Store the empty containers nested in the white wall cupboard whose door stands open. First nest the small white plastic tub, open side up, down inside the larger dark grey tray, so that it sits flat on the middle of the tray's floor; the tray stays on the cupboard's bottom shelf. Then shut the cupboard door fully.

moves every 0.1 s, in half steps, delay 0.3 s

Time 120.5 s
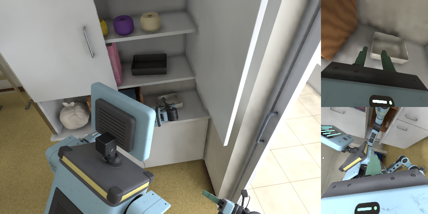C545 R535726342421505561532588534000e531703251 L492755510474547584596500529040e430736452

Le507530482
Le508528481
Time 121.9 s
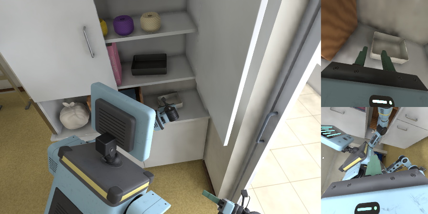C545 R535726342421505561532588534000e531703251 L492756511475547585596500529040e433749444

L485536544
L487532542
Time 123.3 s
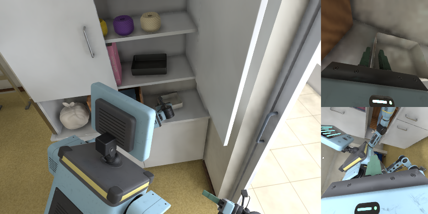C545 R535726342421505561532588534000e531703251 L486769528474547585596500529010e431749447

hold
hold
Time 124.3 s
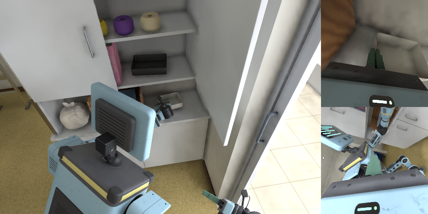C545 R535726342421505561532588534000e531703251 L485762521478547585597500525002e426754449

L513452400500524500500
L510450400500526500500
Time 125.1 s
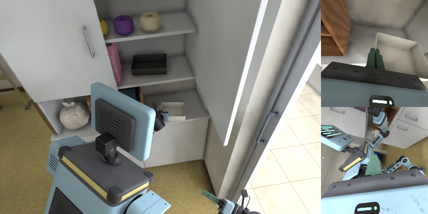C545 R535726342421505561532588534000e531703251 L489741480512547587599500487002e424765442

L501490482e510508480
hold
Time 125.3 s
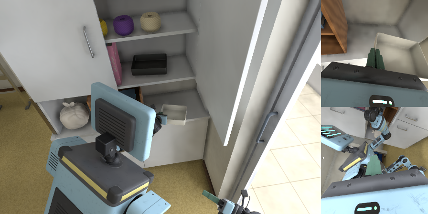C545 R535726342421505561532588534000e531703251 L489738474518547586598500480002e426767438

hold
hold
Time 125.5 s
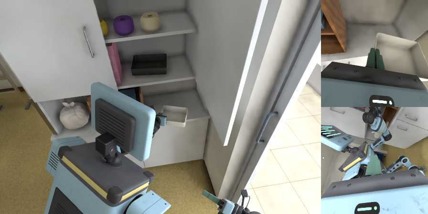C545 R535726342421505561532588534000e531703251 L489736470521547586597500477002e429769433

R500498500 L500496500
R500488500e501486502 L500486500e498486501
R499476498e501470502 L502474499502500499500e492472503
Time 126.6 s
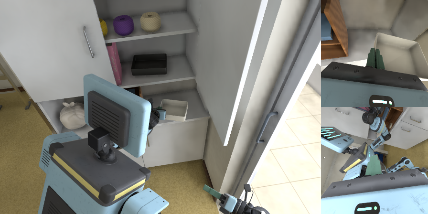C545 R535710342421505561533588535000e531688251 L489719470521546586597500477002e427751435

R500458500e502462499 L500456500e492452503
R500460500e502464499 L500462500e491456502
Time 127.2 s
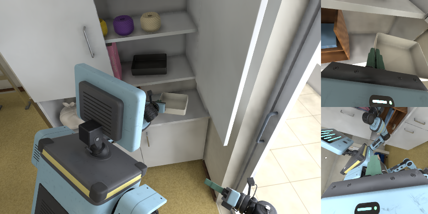C545 R535697342421505561533588535000e531675250 L489706470521547586597500477002e424735436

R500460500e502462499 L500460500e492454503
R500460500e502462499 L500460500e492452503
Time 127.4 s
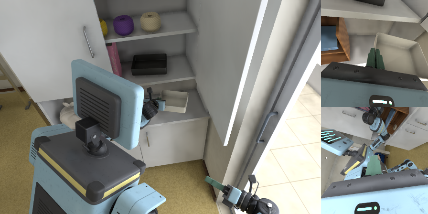C545 R535692342421505561533588535000e531673250 L489702470521546586597500477002e424732436

R500456500e502460499 L502456499e492446506
R500458500e503460500 L500460500e490448507
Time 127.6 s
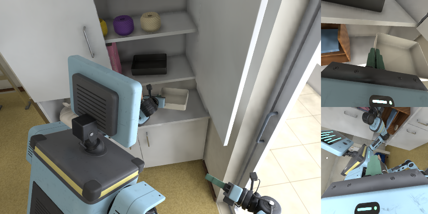C545 R535687342421505561533588535000e532667250 L489697470521547586597500477002e423724437

R500470500e503464500 L501470502e486456505
R501482502498500501500e504472502 L501484502e488470504
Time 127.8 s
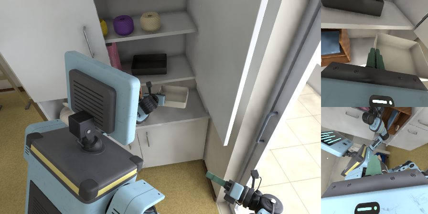C545 R535683342421505561533588535000e532665250 L489693470521547586597500477002e423721437

L500496500e492486506
hold
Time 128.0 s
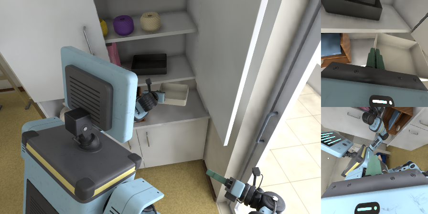C545 R535678342421505561533588535000e532658250 L489688470521546586597500477002e421713438

hold
L500496500
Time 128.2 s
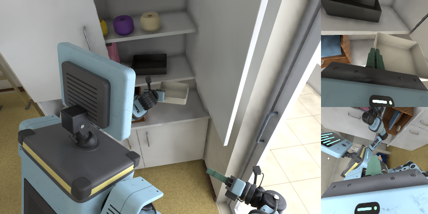C545 R535678342421505561532588534000e532657250 L489688470521547586597500477002e420712438

hold
L498498501
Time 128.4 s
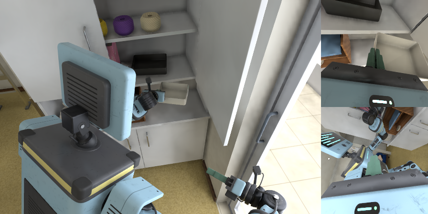C545 R535678342421505561532588534000e532657250 L489688470521547586597500477002e420711439

L492492503
L482484509500498500500
L466472518500496500500e504510489
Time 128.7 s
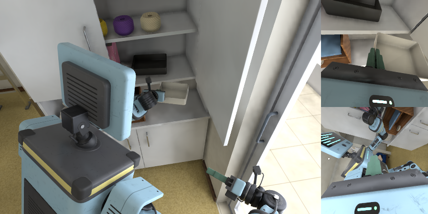C545 R535678342421505561532588534000e532657250 L489688470521547586597500477002e420711439

L450460527500492500500e514524469
L438452534500490500500e521522464
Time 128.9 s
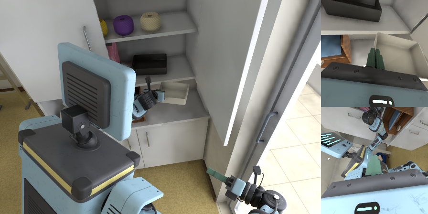C545 R535678342421505561532588534000e532657250 L488687471521547586597500477002e419711440

L430446537500490500500e520510473
L426446541500488500500e518498484
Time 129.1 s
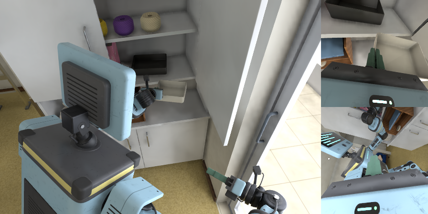C545 R535678342421505561532588534000e532657250 L484684473519547586598500479002e421714436

L428448544501488502500e513488498
L438458554501490502500e499482516
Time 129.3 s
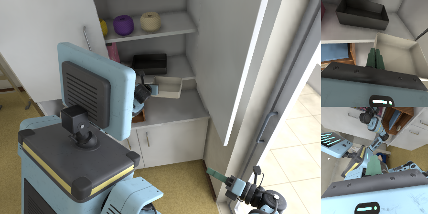C545 R535678342421505561532588534000e532657250 L477678477516547587598500482002e423715434

L450470563500490500500e486480528
L460484567500492500500e479484528
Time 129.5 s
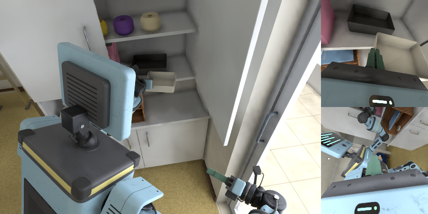C545 R535678342421505561532588534000e532657250 L471674480513548587599499485002e424715433

L472496563500494500500e480492523
L484500549e485496516
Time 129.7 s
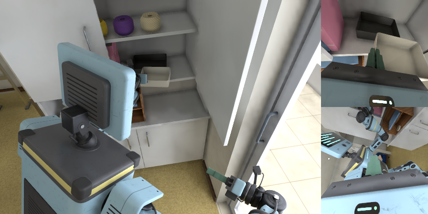C545 R535678342421505561532588534000e532657250 L462669488509547588599500490002e423711436

L491502532e490500510
L495500514
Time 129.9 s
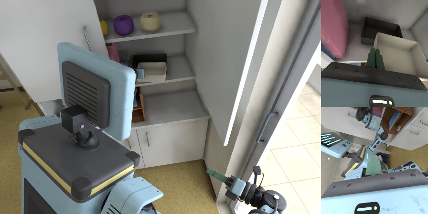C545 R535678342421505561532588534000e532657250 L459667495507548588600500492002e421710439

hold
hold
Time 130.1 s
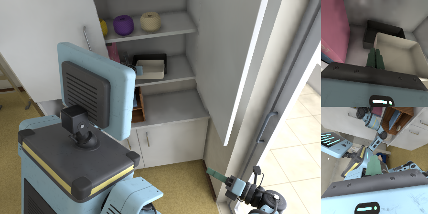C545 R535678342421505561532588534000e532657250 L457668500506548588600500494002e420710440

hold
L500500513500498500500
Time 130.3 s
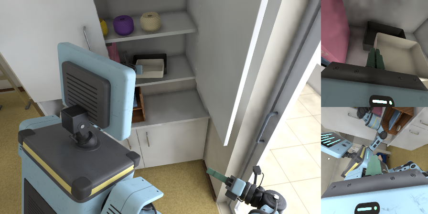C545 R535678342421505561532588534000e532657250 L457668501506548588600500493002e419710440

L500500530
L498500554500496500500
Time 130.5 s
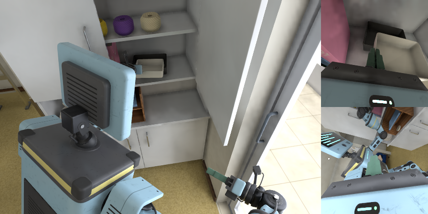C545 R535678342421505561532588534000e532657250 L457668501506548588600500493002e419710440

L497502572502494499500
L497504582502494499500
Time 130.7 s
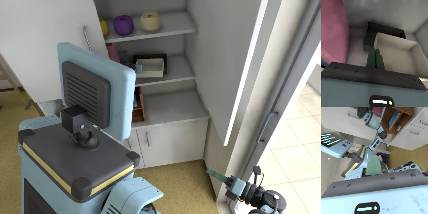C545 R535678342421505561532588534000e532657250 L457668504505548588600500494002e419709441

L496504585500494500500
L497506580500494500500
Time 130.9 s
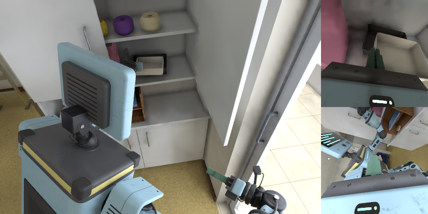C545 R535678342421505561532588534000e532657250 L456668511503548588600500497002e418707443

L497510570502496499500
L499522548502498499500
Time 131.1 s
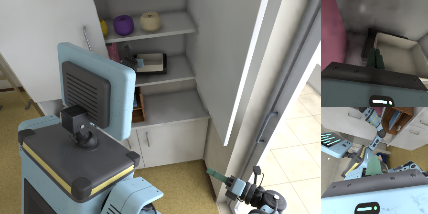C545 R535678342421505561532588534000e532657250 L456668521500548588600500499002e417704445

L499532526
L500542507
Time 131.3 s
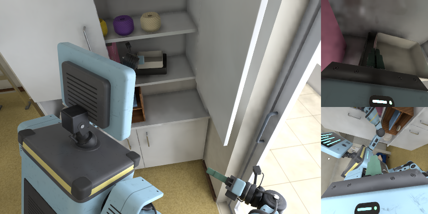C545 R535678342421505561532588534000e532657250 L456670528499548588600500502002e416701447

L500544500e496532488
L500538500
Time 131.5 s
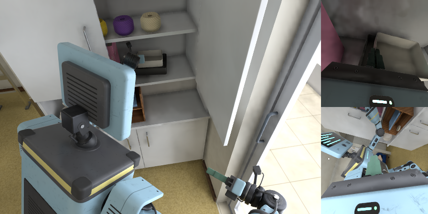C545 R535678342421505561532588534000e532657250 L456673532498548588600500502002e415702447

L500530500
L499520498500498500500
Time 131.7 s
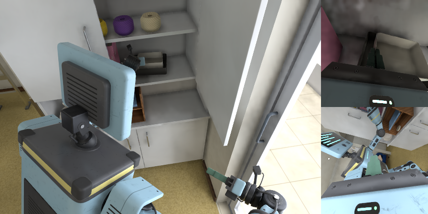C545 R535678342421505561532588534000e532657250 L456678532499548588600500502002e414706446

L499512498
hold
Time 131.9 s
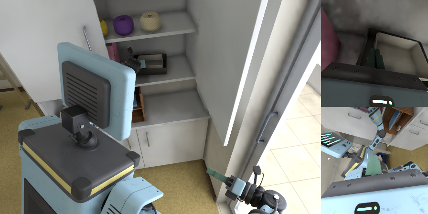C545 R535678342421505561532588534000e532657250 L456681532499547588600500502002e414708445

hold
hold
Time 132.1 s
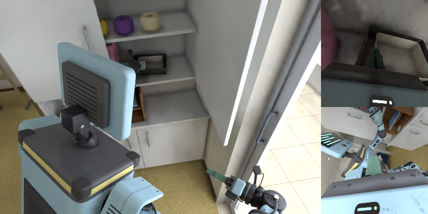C545 R535678342421505561532588534000e532657250 L456682532498547588600500502002e414709445

hold
L498500504
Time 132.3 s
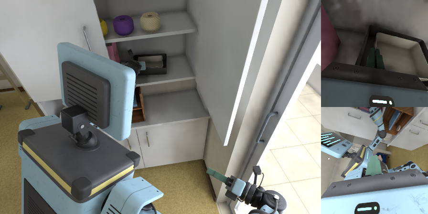C545 R535678342421505561532588534000e532657250 L456682532498547588600500502002e414709445

L493498508
L493500508
L495502504500500500511
L498502501
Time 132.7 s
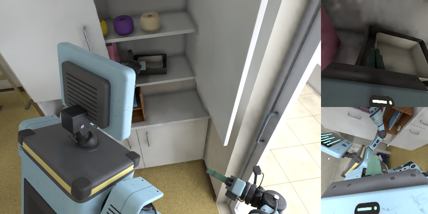C545 R535678342421505561532588534000e532657250 L455682532498547588600500502002e413708445

hold
hold
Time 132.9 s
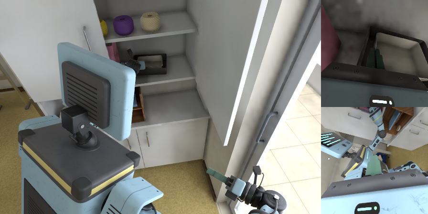C545 R535678342421505561532588534000e532657250 L455682533498547588600500502002e413709445

L500498500
R505500506503502498500 L500492497
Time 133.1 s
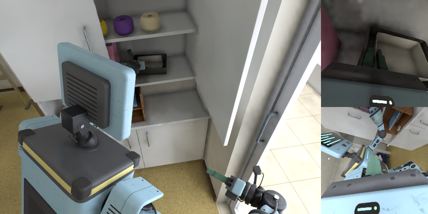C545 R535678342421505561532588534000e532657250 L454683533498547588600500502013e413709445

R512500513507506492500 L500484493
R522500523511512482500 L501470484
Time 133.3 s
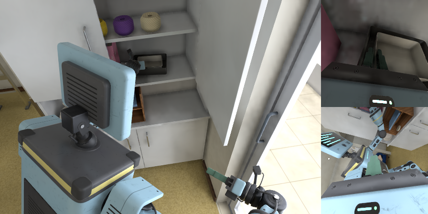C545 R535678342421505561532588534000e532657250 L454683533498547588600500502013e413709446

R534500535515516474500 L501460474
R544500542518520467500 L499460456
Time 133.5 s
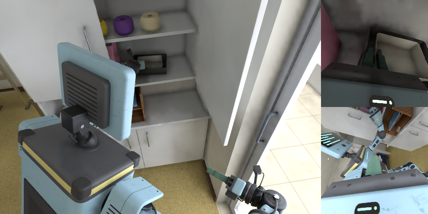C545 R537678344422506563535587535000e533657250 L454681532498547588600500502013e413708446

R552502549518522461500 L499470436
R554500552519522458500 L499480416
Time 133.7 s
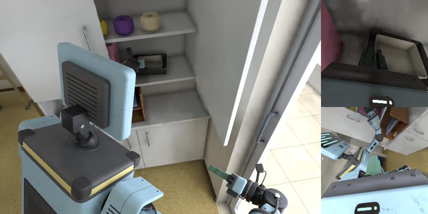C545 R540678347427510567545581538000e533658251 L454677530498547588600500502013e414706446

R552500553518522457500 L498490404
R554498552516522455500 L496500405506502501500e507542470
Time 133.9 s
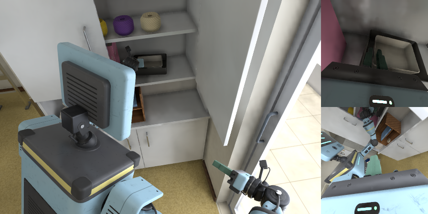C545 R546678352434515574559571539000e534660252 L454673523498547588600500502013e415707445

R553498550518522457500 L496510415516504501500
R552498549518522457500 L497524432528506501500
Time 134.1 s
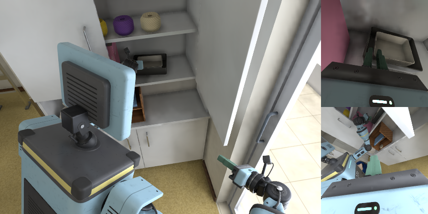C545 R551678358443520580573558538000e536662253 L454672513498547588600500502013e416710443

R553496548519522456500 L495534446540508500500
R553496548518522457500 L494542455546510498500
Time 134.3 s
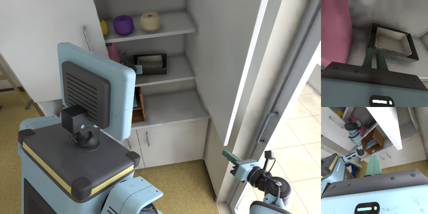C545 R557678363453523585583543535000e537664255 L454673503500542591600500500013e416716439

R549498548515520456500 L494546455548512497512
R542500549511518462500 L495550456545518496500
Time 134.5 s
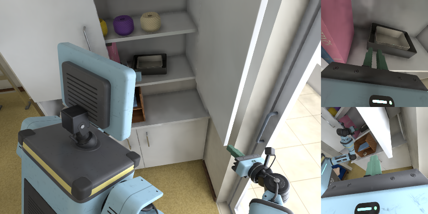C545 R563677368463524590592526530000e539666256 L453676497503529596600500497013e410725436

R532502553509514468500 L495558456541524494540
R518506557504510479500 L494568459531532494536
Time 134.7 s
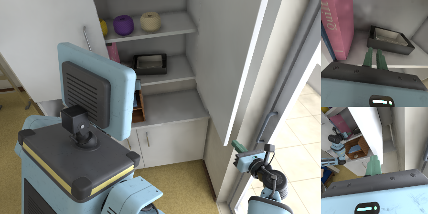C545 R568677374474524593597509525000e540669258 L453681492507511599600500493019e399734432

R504510559502506489500 L494580459524538495540
R496512555 L494582462516542495540
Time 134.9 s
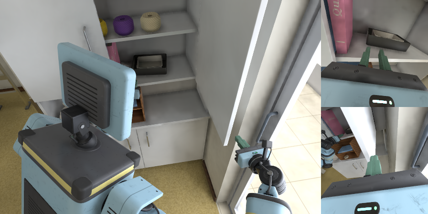C545 R572677379482524595598496520000e543672261 L452687488516496599599500484039e386742428

R493510548 L493578468512542496540
R495510534 L495558476508532497528
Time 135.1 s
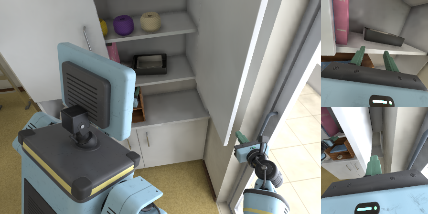C545 R573679386485524596598491518000e545677266 L451696483529487595595500470068e371746424

R498506521 L498538484506520498500
R500504510
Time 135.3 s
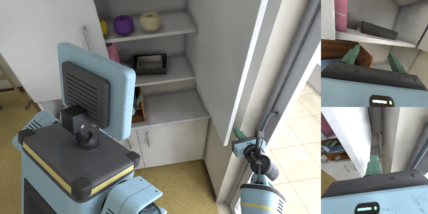C545 R572680391485524596598491517000e547681270 L451704479544482588590500456097e357746421

L499506498500502500500
hold
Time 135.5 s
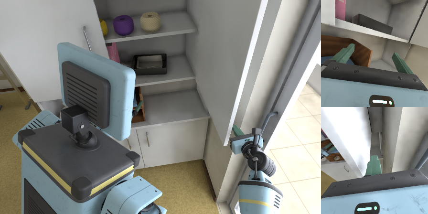C545 R572680393485524596598491517000e548682272 L450708477551480584586500448110e350745420

L500500500
R497500500
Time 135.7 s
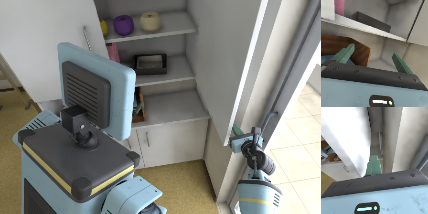C545 R572681394485524596598491517000e548683273 L450709477551479583585500448110e350745420

R489500498496498505500
R475502496493492510500
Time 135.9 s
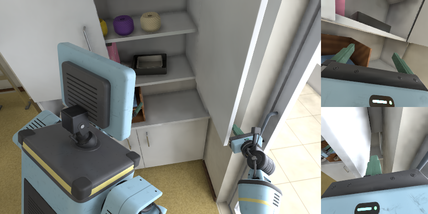C545 R572681394485524596598491517000e548683273 L450709477551480583585500448110e349745420

R446500498490486513500
R417502502486480515500
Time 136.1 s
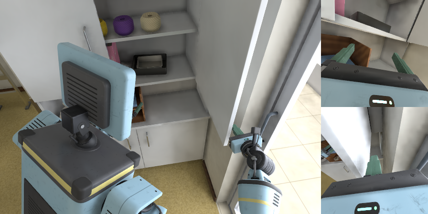C545 R571681394485525596598493518000e548682272 L450709477551480583585500448110e350745420

R392500509490474513500
R379500516495474506500
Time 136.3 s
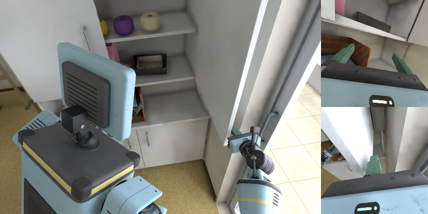C545 R566681393479527594597498522000e548682273 L450709477551480583585500448110e350745420

R376500521498476504500e507504520
R380500523498478504500
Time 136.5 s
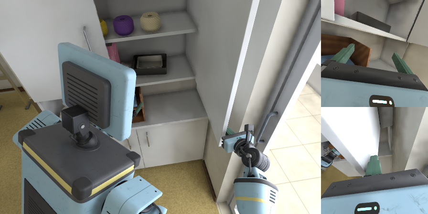C545 R555681394469530590595505531000e549682273 L451709477551480583585500448110e350745420

R383500530498482504500
R385500537498484504500
